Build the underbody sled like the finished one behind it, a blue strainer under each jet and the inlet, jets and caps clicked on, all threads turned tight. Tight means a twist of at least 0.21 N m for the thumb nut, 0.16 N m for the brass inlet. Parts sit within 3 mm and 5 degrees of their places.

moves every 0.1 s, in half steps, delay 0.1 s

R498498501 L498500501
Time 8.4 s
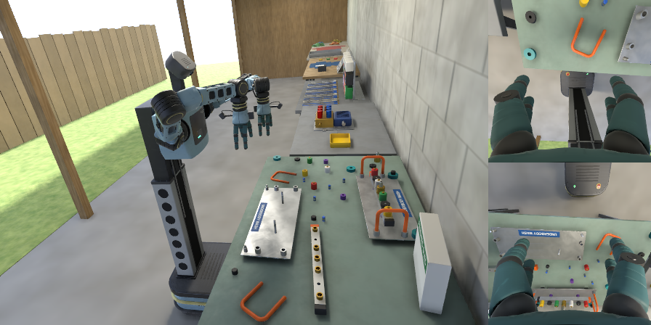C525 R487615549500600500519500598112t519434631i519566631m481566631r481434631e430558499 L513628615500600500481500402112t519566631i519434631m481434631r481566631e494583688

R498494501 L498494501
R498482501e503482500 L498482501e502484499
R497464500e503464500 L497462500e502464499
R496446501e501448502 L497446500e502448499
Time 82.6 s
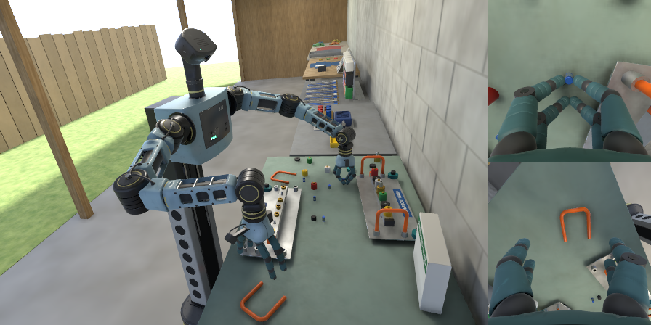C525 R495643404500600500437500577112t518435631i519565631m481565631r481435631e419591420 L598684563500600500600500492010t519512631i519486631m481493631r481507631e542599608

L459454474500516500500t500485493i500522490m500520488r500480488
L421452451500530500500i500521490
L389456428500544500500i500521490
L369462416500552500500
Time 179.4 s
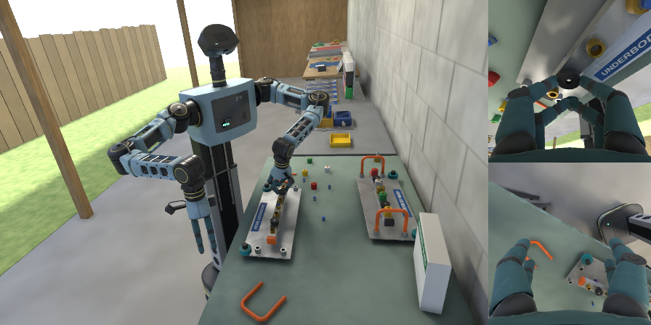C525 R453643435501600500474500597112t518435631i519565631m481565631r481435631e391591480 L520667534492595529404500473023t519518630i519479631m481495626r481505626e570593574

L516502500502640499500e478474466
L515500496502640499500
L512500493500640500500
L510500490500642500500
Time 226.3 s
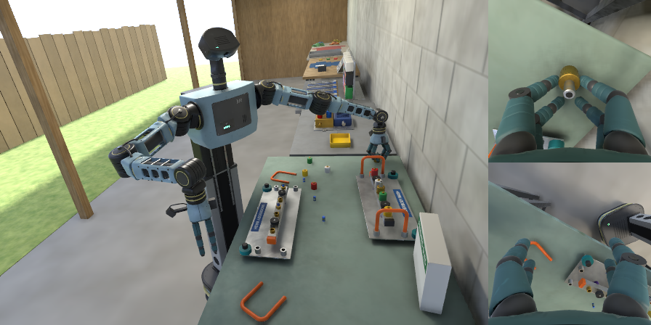C525 R453645435501600500474500597112t518435631i519565631m481565631r481435631e391594480 L655683608501599489599500512025t519520631i519479631m481486629r481514629e581603616

Lt500479492i500529486m500515492r500485492
hold
L496494501t500480492
L496480501i500530486
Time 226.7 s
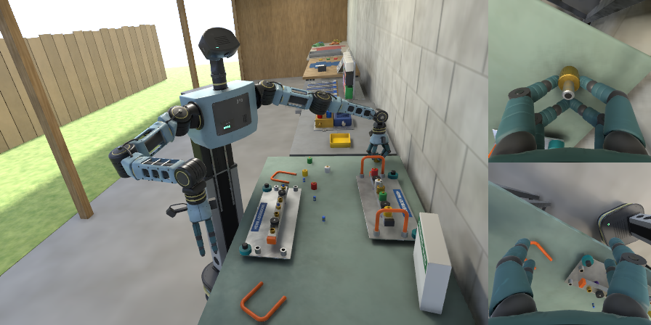C525 R453645435500600500474500597112t518435631i519565631m481565631r481435631e391594480 L655683608501599489599500512023t519518630i519480631m481495625r481506625e581603616

L497462500
L497438503
L494424502
L494430502
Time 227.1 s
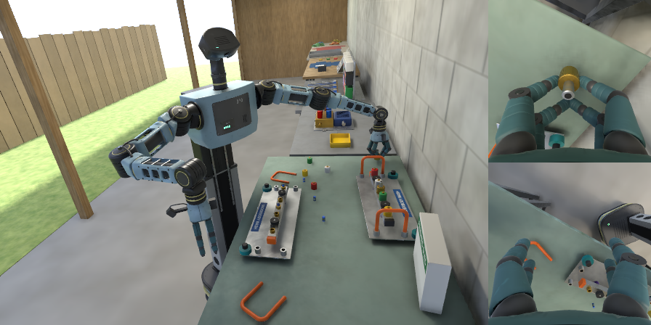C525 R453645435500600500474500597112t518435631i519565631m481565631r481435631e391594480 L655678608501599490599500512023t519518630i519480631m481495625r481506625e582598624

L494446502
L497470500
hold
hold
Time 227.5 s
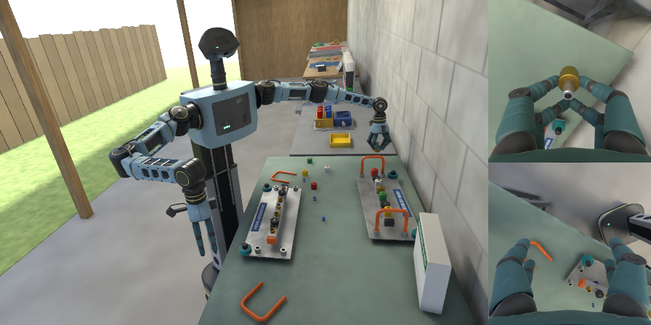C525 R453645435500600500474500597112t518435631i519565631m481565631r481435631e391594480 L654668608501599489599500512023t519518630i519480631m481495625r481506625e582592631

hold
hold
B500499501
B500493507
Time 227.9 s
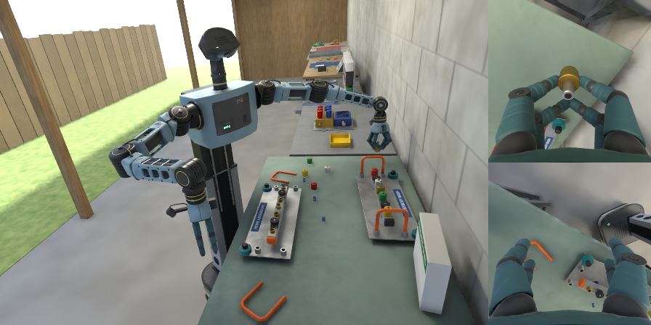C525 R453645435500600500474500597112t518435631i519565631m481565631r481435631e391594480 L654668608501599489599500512023t519518630i519480631m481495625r481506625e582592631

B500482517
B501469530
B502457542
B503447552
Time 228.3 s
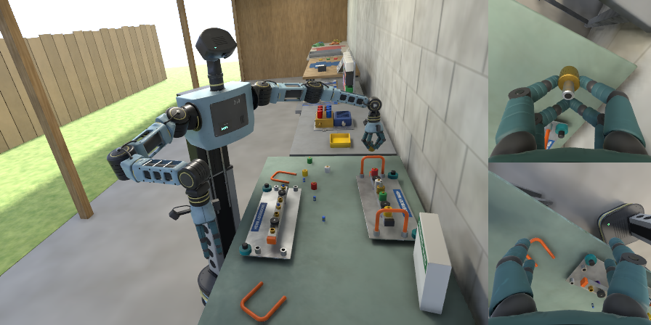C525 R457645430500600500468500595112t518435631i519565631m481565631r481435631e391594473 L647668614501599489598500518023t519518630i519480631m481495625r481506625e575592633

B504441558
B504437562
L498500501 B504436563
B504438561
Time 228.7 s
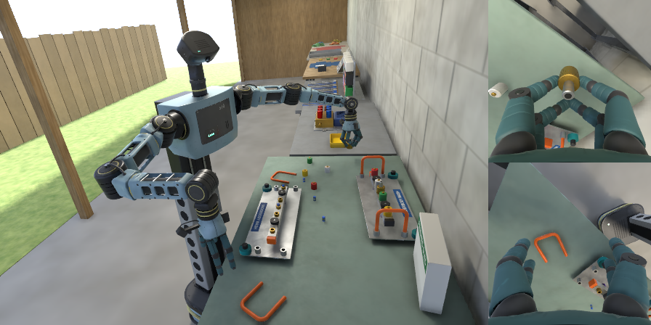C525 R466645413500600500453500588112t518435631i519565631m481565631r481435631e394594446 L622668627504599490594500534023t519518630i519480631m481495625r481506625e550592634

B504444556
B503452548
B502462538
B501473526
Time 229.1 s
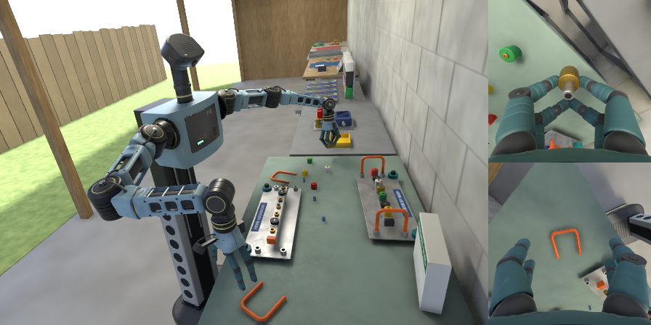C525 R477646400500600501439500580112t518435631i519565631m481565631r481435631e402594421 L598667636505599491588500548023t519518630i519480631m481495625r481506625e524592631

B500487513
hold
hold
hold
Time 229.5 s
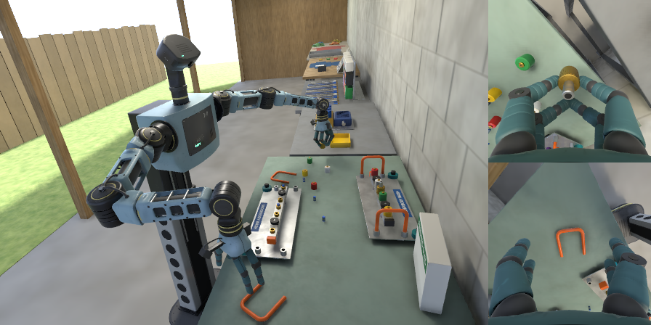C525 R480645398500600501437500578112t518435631i519565631m481565631r481435631e405594413 L593668638506599491586500551023t519518630i519480631m481495625r481506625e517593629

hold
Lt500481493i500530485
hold
hold
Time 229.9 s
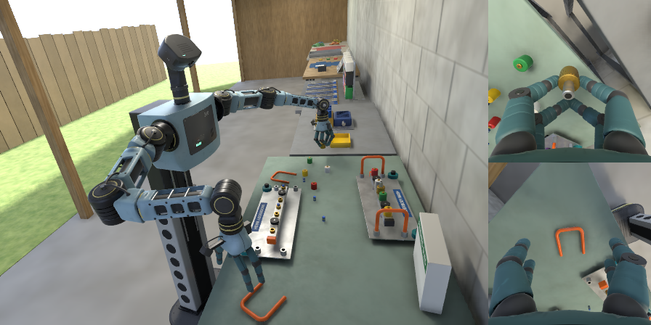C525 R480645398500600500437500578112t518435631i519565631m481565631r481435631e405594414 L593668638505599491586500551023t519518630i519480631m481495625r481506625e517592629

hold
L497482500
L492468491
L474458459
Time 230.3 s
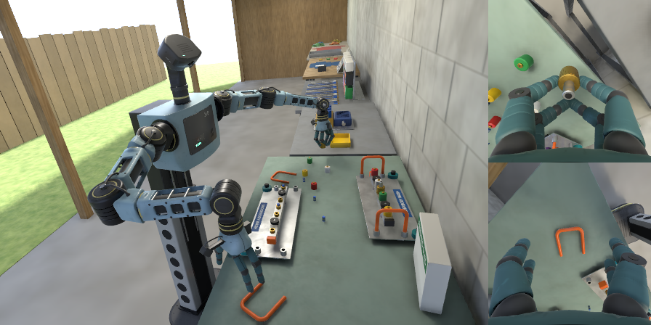C525 R480645398500600500437500578112t518435631i519565631m481565631r481435631e404594413 L593667638505599491586500551023t519518630i519480631m481495625r481506625e517592630

L454462421
L436472390500498500500
L425482370
L422488360
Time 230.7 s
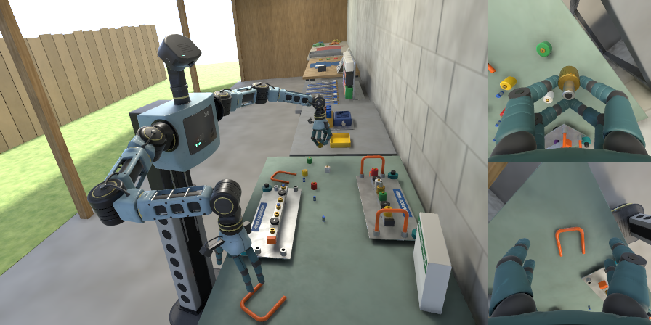C525 R480645398500600500437500578112t518435631i519565631m481565631r481435631e404594413 L586661625506599492585499552023t519518630i519480631m481495625r481506625e509587638

L419490357
L421490358497498503500
L421492358
L421492358
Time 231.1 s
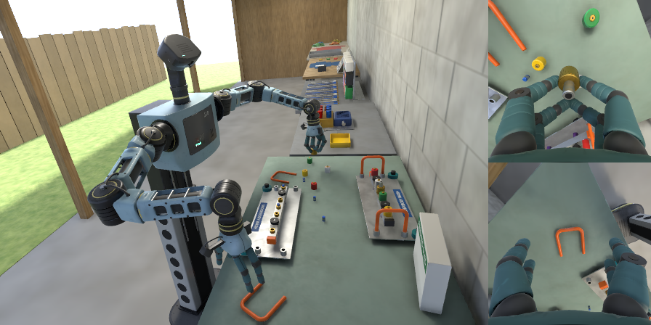C525 R480645398500600500437500578112t518435631i519565631m481565631r481435631e405594413 L572659601506599492585499553023t519518630i519480631m481495625r481506625e504586642

L418492358498498501500
L419492357
L421492358498498501500e547510459
L421492358e555510447
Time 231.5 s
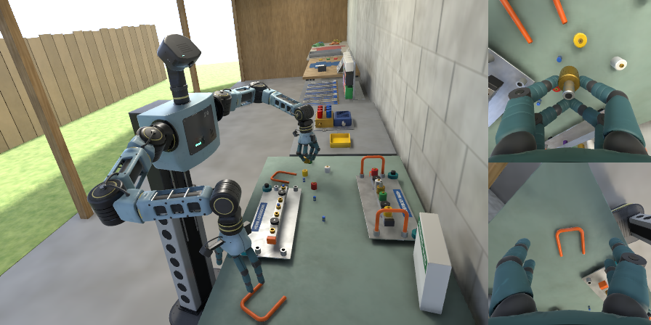C525 R480645398500600500437500578112t518435631i519565631m481565631r481435631e405594413 L559658576507599491584499554023t519519630i519480631m481495625r481506625e507587640

L422490360
L420490361498498501500
L420490361
L420492361498498501500
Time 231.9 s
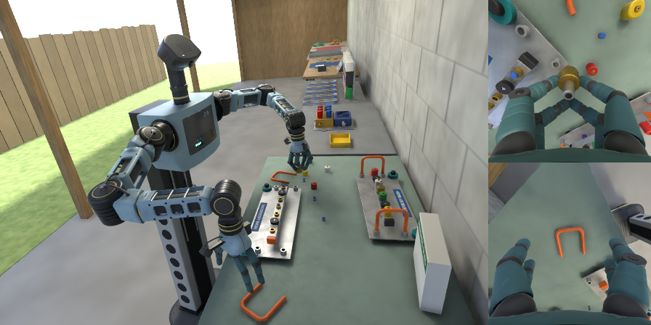C525 R480645398500600500437500578112t518435631i519565631m481565631r481435631e405594413 L545657552506599492584499555023t519519630i519480631m481495625r481506625e517589630

L422492360e561518385
L420492361e555514375
L421490363500498500500
L424492366
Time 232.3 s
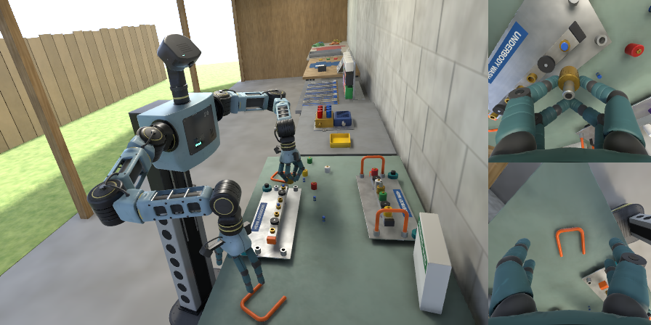C525 R480645398500600500437500578112t518435631i519565631m481565631r481435631e405594413 L532656528506599492583499555023t519519630i519480631m481495625r481506625e527592612

L428492373
L436498390
L449506412497498500500
L470516447
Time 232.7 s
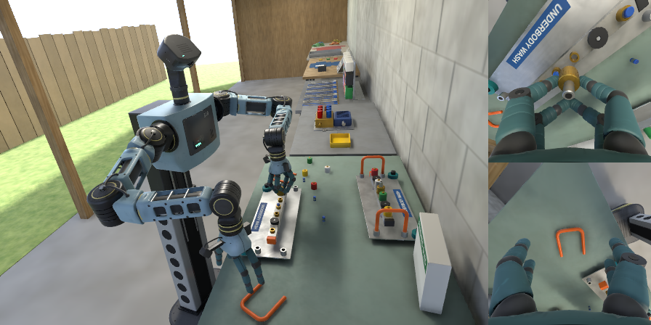C525 R480645398500600500437500578112t518435631i519565631m481565631r481435631e404594413 L520655506506600493583499556023t519518630i519480631m481495625r481506625e531595588

L487522477
L496522498
L500516503
L500508503
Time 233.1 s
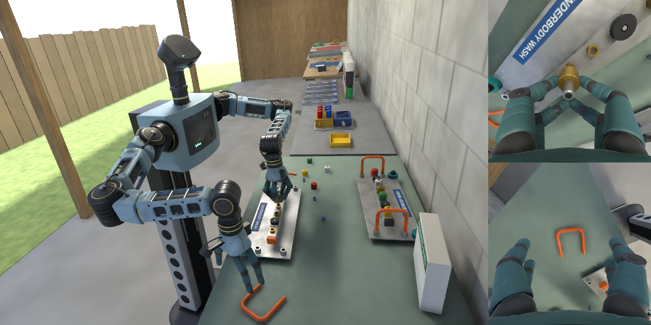C525 R480645398500600500437500578112t518435631i519565631m481565631r481435631e404594413 L517659501506599492582499557023t519518630i519480631m481495625r481506625e531597580

L500504503
hold
hold
hold
hold
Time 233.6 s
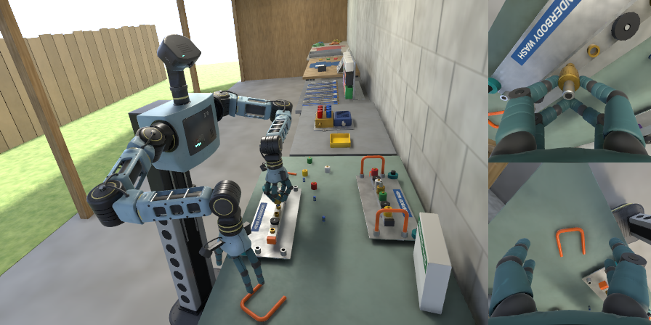C525 R480645398500600501437500578112t518435631i519565631m481565631r481435631e404594413 L517660501506599491582500557023t519518630i519480631m481495625r481506625e530598581

hold
L498500504
L499500506
hold
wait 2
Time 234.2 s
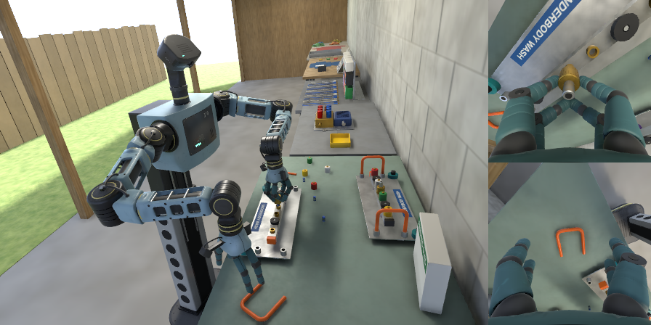C525 R480645398500600501437500578112t518435631i519565631m481565631r481435631e404594413 L517660502506599491582500557023t519518630i519480631m481495625r481506625e530598581

L500498503
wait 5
L500504503
L500510503
L500514503
L500514503
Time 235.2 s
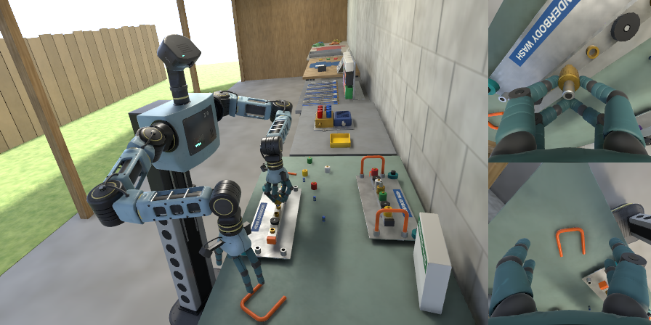C525 R480645398500600501437500578112t518435631i519565631m481565631r481435631e404594413 L517661502506599492582500557023t519518630i519480631m481495625r481506625e530598581

L500512503t500482493i500531484
L498512501
L498512501
L498510501
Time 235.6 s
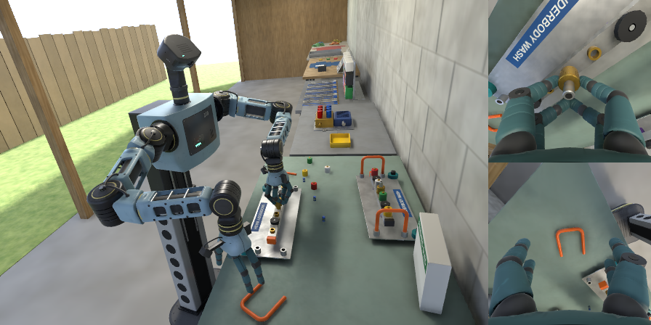C525 R480645398500600501437500578112t518435631i519565631m481565631r481435631e404594413 L518664502506599491582500557023t519519630i519480631m481495625r481506625e530600581

L500506503
hold
hold
hold
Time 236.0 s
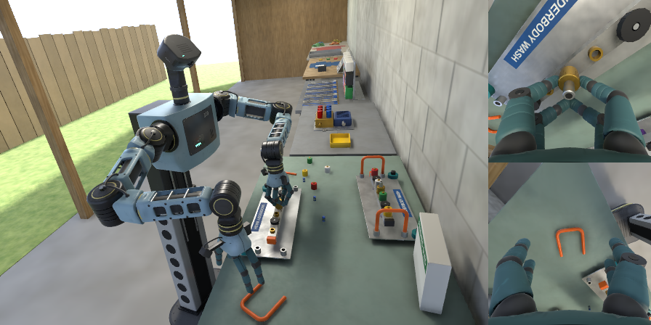C525 R480645398500600501437500578112t518435631i519565631m481565631r481435631e404594413 L518665501506599491582500557022t519519630i519480631m481495625r481506625e530600581

L498502504
L498506504498506501500
L496506501500528500500
L493502498500556500500
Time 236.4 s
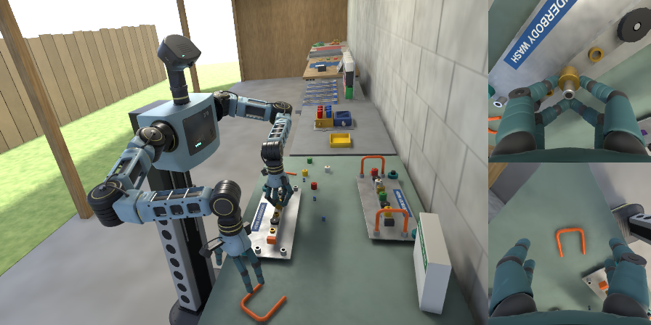C525 R480645398500600501437500578112t518435631i519565631m481565631r481435631e404594413 L517666502506599491583500555023t519519630i519480631m481495625r481506625e530601581

L486498499500592500500e503484495
L483498498500620500500e505480496
L480498501500636500500
L478500505500642500500
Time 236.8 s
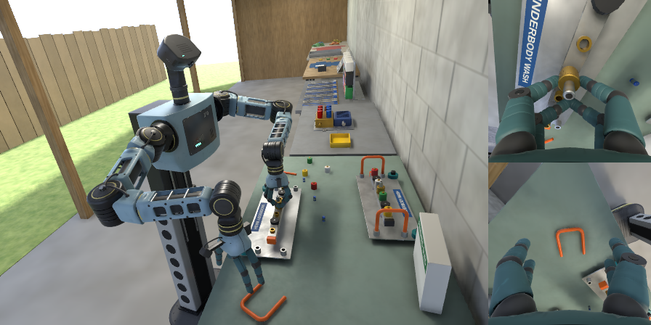C525 R480645398500600501437500578112t518435631i519565631m481565631r481435631e404594413 L515666501500599490600500503022t519519630i519480631m481495625r481506625e530599581

L479498509500644500500
L482498512500646500500
L484498515498646501500
L487498519498646501500
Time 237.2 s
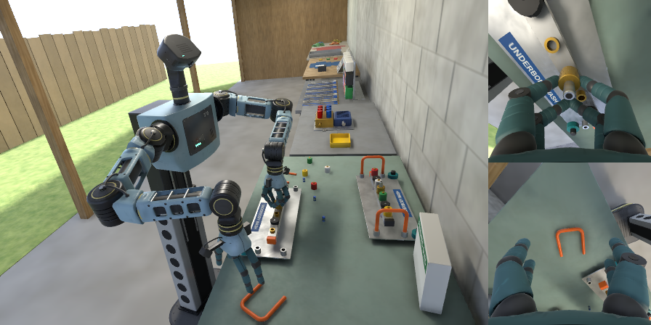C525 R480645398500600501437500578112t518435631i519565631m481565631r481435631e404594413 L512666502492599493568500426022t519519630i519480631m481495625r481506625e531597580

L491498520498644501500
L495500522499644498500
L499500521499646498500
L504498520499646498500
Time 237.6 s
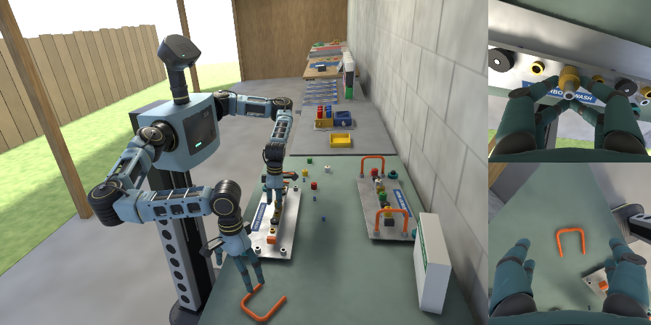C525 R480645398500600500437500577112t518435631i519565631m481565631r481435631e404594413 L510666505490599501488500401022t519519630i519480631m481495625r481506625e531595578

L508498519500646500500e501480486
L511498517500646500500
L513498513500646500500
L514498511500646500500
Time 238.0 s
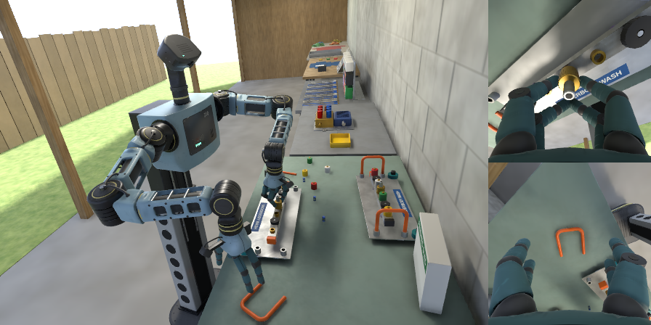C525 R480645398500600500437500578112t518435631i519565631m481565631r481435631e404594413 L512666509494599509416500445022t519519630i519480631m481495625r481506625e531592576

L516498507500644500500
L517500502500644500500
L516500497500646500500
L516498495498646501500
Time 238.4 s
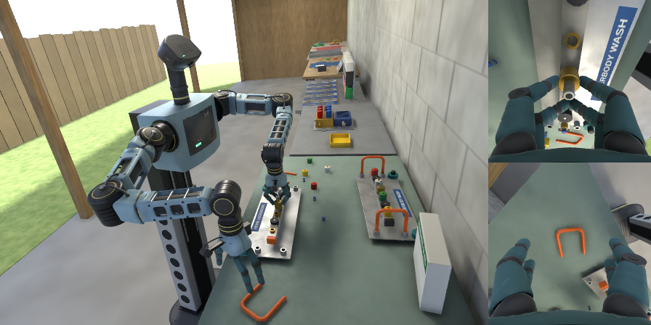C525 R480645398500600501437500578112t518435631i519565631m481565631r481435631e404594413 L516666509503599510404500527022t519519630i519480631m481495625r481506625e531590575

L514498491498646501500
L510498490500642500500
L506498488499624498500e500484497
L502500490499600498500t500486495i500524489m500510495r500490495e500486497
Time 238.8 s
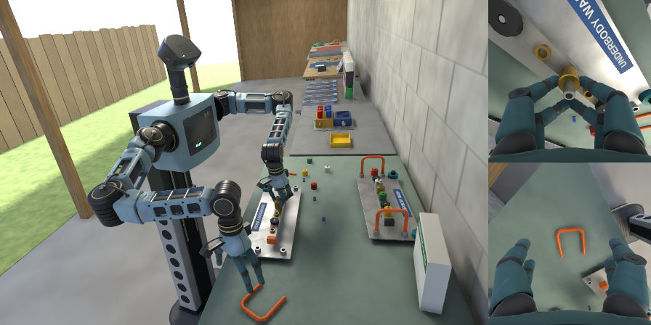C525 R480645398500600501437500578112t518435631i519565631m481565631r481435631e404594413 L519666507509599505458500591022t519519630i519480631m481495625r481506625e531587575

L499500496498562501500t500495499i500509498m500503499r500496499
Lt500501500i500499500m500499500r500501500
Lt500503500i500497500m500497500r500503500
L497500503500498500500t500505500i500496500m500496500r500505500
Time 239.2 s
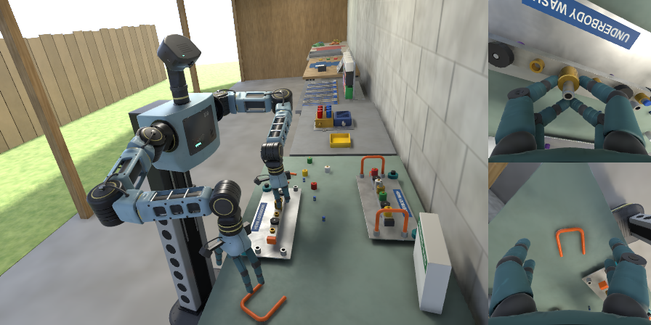C525 R480645398500600501437500578112t518435631i519565631m481565631r481435631e404594413 L519666506510600501492500600026t518520631i519477631m481493626r481507626e531585575

L498498504500476500500t500508500i500493500m500486503r500513503
L498496507499448498500t500505500m500484504r500515504
L497498513500412500500i500498500m500486504r500513504
L493498516500386500500i500501500m500491502r500509502
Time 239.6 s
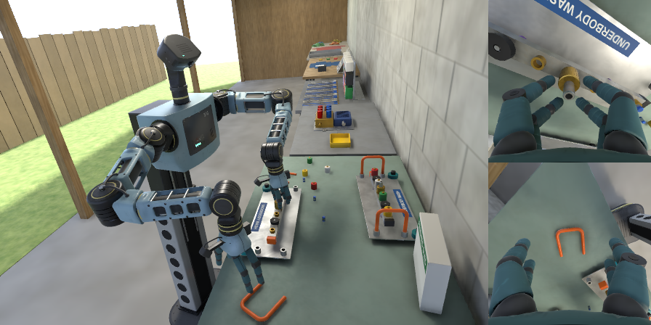C525 R480645398500600501437500578112t518435631i519565631m481565631r481435631e404594413 L519666506510599502474500597039t518527631i519471631m481480629r481520629e531586575

L488500517500370500500m500495501
L484498515500366500500t500501501m500497501r500503501
L483500514502364499500m500498501
L482500510500364500500
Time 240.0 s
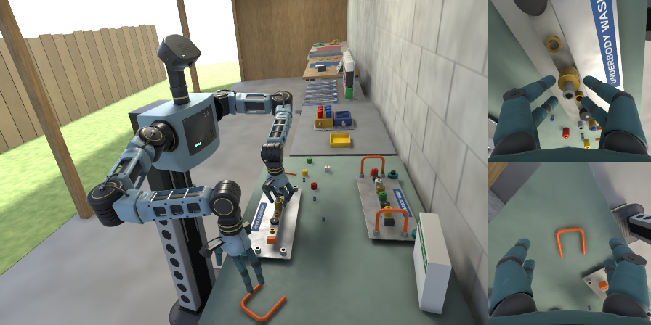C525 R480645398500600501437500578112t518435631i519565631m481565631r481435631e404594413 L517666509505599509415500552039t518527631i519472631m481474631r481526631e531588575

L479500506500364500500m500499500r500501500
L480498501500364500500e500508503
L480498498500364500500e498512501
L482498494500362500500e499510506
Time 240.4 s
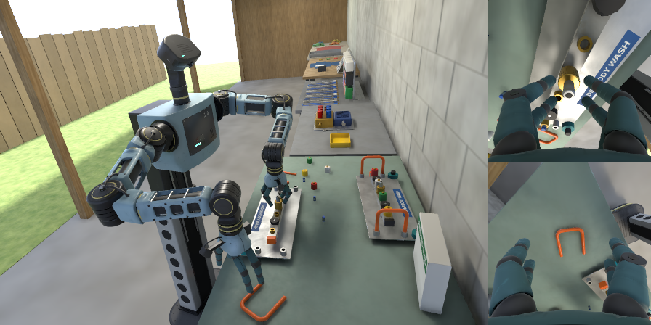C525 R480645398500600501437500578112t518435631i519565631m481565631r481435631e404594413 L513666509497599510403500474039t518528632i519472631m481473631r481527631e531591576

L482500491500362500500
L486500489500364500500
L489500486500364500500
L493498482500364500500
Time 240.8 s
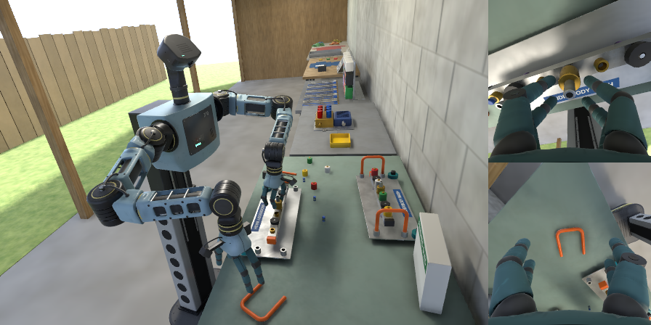C525 R480645398500600501437500578112t518435631i519565631m481565631r481435631e404594413 L511666507491599505453500412039t518528632i519472631m481472631r481528631e531593577

L496500483500364500500
L502500483500364500500
L506500485500364500500
L510498487500364500500
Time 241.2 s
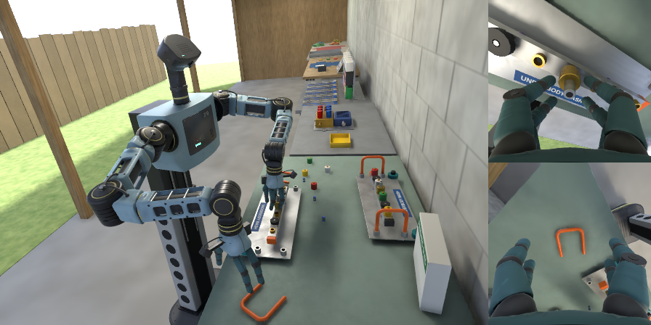C525 R480645398500600501437500578112t518435631i519565631m481565631r481435631e404594413 L510666503490599497532500405039t518528632i519472631m481472631r481528631e531595579

L512498490500364500500e499506506
L515498490500364500500e498508501
L516500495500364500500e498508501
L516500497500366500500
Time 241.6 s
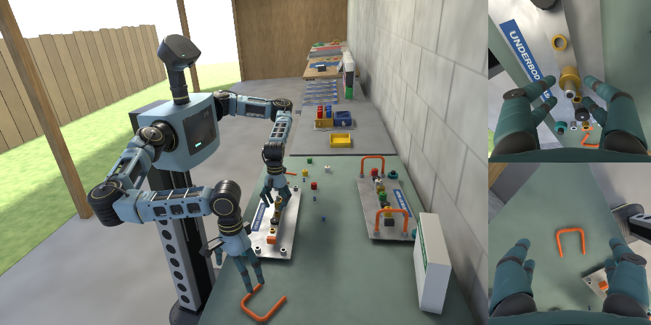C525 R480645398500600501437500578112t518435631i519565631m481565631r481435631e404594413 L513666501496599491591500458039t518528632i519472631m481472631r481528631e531597580

L514500501500384500500
L513498503499408498500t500493500i500506500m500506500r500494500
L508498504499442498500t500487500i500512500m500512500r500488500
Lt500488500i500512500m500512500r500488500
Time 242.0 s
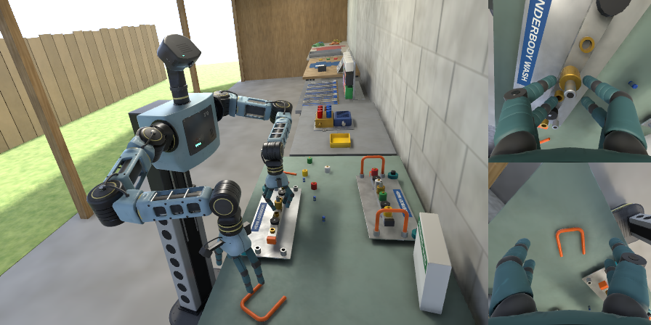C525 R480645398500600501437500578112t518435631i519565631m481565631r481435631e404594413 L516666501502599490597500523032t518524632i519475631m481475631r481525631e530599580

L500500503t500498499i500503499m500503499r500497499
Lt500491495i500513494m500510495r500490495
Lt500484492i500524489m500519490r500481490
Lt500480491i500528486m500523488r500477488
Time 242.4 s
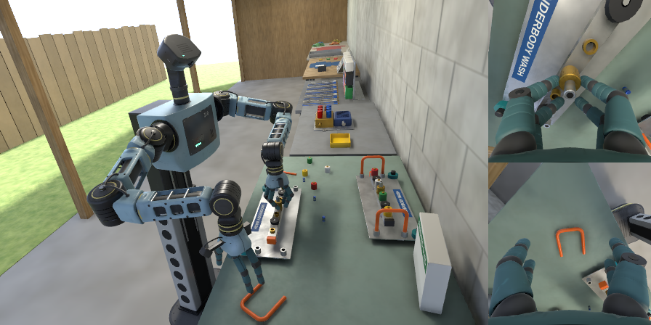C525 R480645398500600501437500578112t518435631i519565631m481565631r481435631e404594413 L516666501503599490595500530024t518520631i519480631m481487629r481513629e530599580

Lt500479491i500529486m500518491r500482491
L497496503500504500500t500479492i500529486m500513494r500487494
L494496502500524500500
L488496502500552500500m500513493r500487493
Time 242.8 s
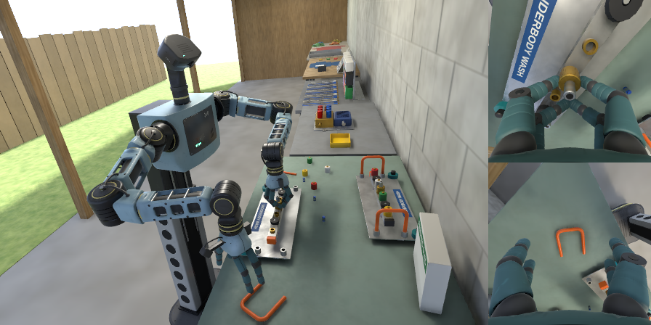C525 R480645398500600501437500578112t518435631i519565631m481565631r481435631e404594413 L516667501503599490596500529022t518519630i519481630m481495626r481506626e530599580

L484496503500586500500
L480496504500612500500
L479496506500628500500
L480496511500636500500
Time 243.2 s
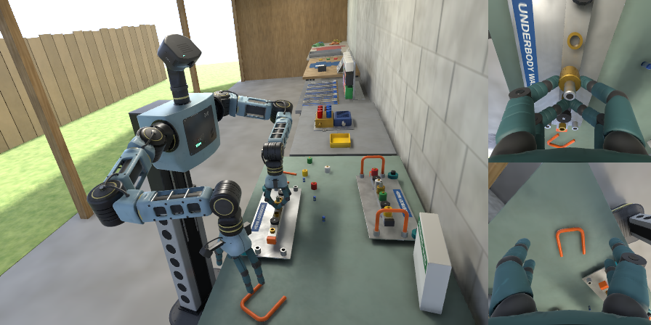C525 R480645398500600501437500578112t518435631i519565631m481565631r481435631e404594413 L514667501498599490597500477022t518519630i519481630m481495626r481506626e530598580

L481496515500636500500e503482495
L484496518500638500500
L488496520500636500500
L492496522500636500500
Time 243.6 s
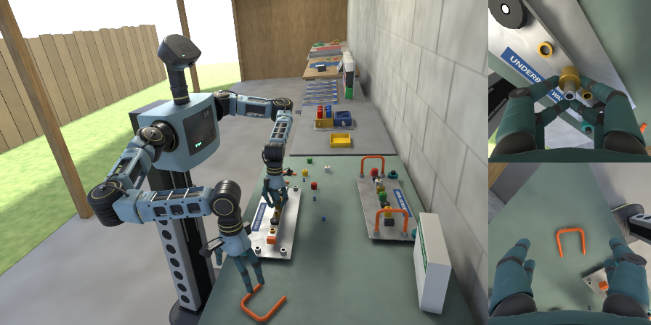C525 R480645398500600501437500578112t518435631i519565631m481565631r481435631e404594413 L511667503491599495550500414022t518519630i519481630m481495626r481506626e531596580

L495496522500636500500
L499496524500636500500
L503496523500638500500
L506496521499638498500
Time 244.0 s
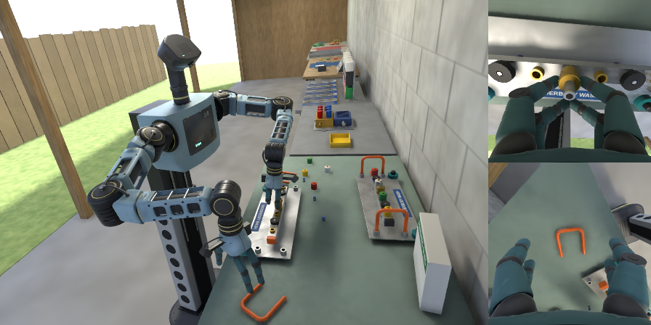C525 R480645398500600501437500578112t518435631i519565631m481565631r481435631e404594413 L510667506490599503472500404022t518519630i519481630m481495626r481506626e531594578

L510496518499638498500
L513496515499636498500
L517496512500636500500
L518496509500636500500
